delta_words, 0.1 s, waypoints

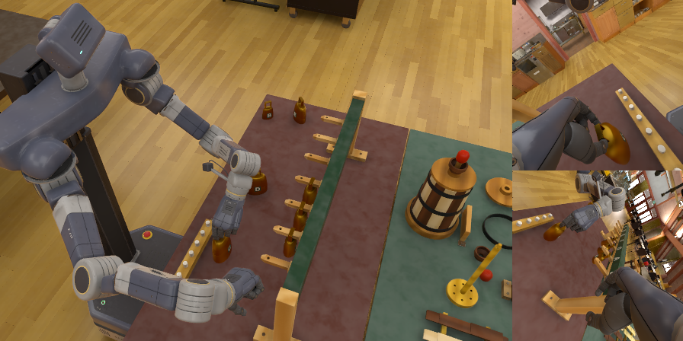R -20 951 439, 32 94 -11, 33 0 95, 18, tips 15 24 125, 15 70 125, 6 43 74, -10 40 66, -22 39 60. L -105 1095 727, -13 99 5, 32 0 95, 12, tips 15 -28 124, 15 -66 125, 6 -44 66, -10 -41 59, -22 -40 53. Base. Camera 1256, 0 75 66, 100 0 0

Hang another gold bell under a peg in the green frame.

R right 0 tipaway 0 open 1t501499500i500500500m500501500r500501499l500500499 L right 14 up 9 away 19 ccw 8 close 12t502487496i502513496m500500498r500500500l500500499 B500500500
